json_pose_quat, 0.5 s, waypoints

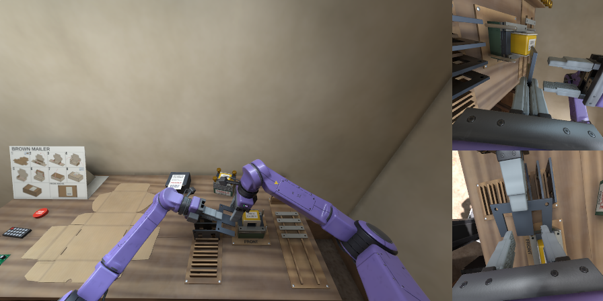R 496 -104 1031, 5 30 -95, 99 -17 0, 47. L 502 -42 1006, -21 -89 -41, -16 -38 91, 6. Base. Camera 139 -14 1564, 82 -13 -56, -16 -99 0
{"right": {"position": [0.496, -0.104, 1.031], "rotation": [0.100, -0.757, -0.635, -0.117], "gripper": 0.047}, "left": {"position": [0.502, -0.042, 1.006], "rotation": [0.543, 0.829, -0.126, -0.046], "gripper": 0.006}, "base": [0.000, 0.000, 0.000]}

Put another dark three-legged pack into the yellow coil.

{"right": {"position": [0.498, -0.090, 1.032], "rotation": [0.111, -0.754, -0.634, -0.131]}, "left": {"position": [0.506, -0.046, 1.003], "rotation": [0.572, 0.815, -0.072, -0.049], "gripper": 0.000}}
